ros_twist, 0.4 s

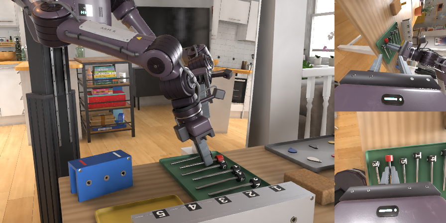R 656 -200 19, 24 27 -93, 75 -67 0, 5. L 595 -61 119, 40 -76 -52, 3 -55 83, 45. Camera 935 -895 303, -48 85 -21, 88 48 -2

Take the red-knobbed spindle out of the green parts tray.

right_twist: {linear: {x: -0.001, y: 0.001, z: 0.045}, angular: {x: 0.00, y: 0.00, z: 0.00}}
right_gripper: {position: 0.000}
left_twist: {linear: {x: 0.012, y: -0.020, z: -0.002}, angular: {x: 0.00, y: 0.09, z: 0.02}}
left_gripper: {position: 0.045}
